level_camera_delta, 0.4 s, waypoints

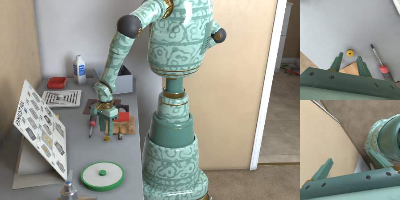R 227 780 2054, 34 94 10, -30 21 -93, 110. L -181 752 1321, 0 100 1, -74 -1 67, 43. Base. Camera 1579, 1 41 91, 100 -2 0

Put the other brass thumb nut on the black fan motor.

R500500500 L500529499500500500500 B500500500
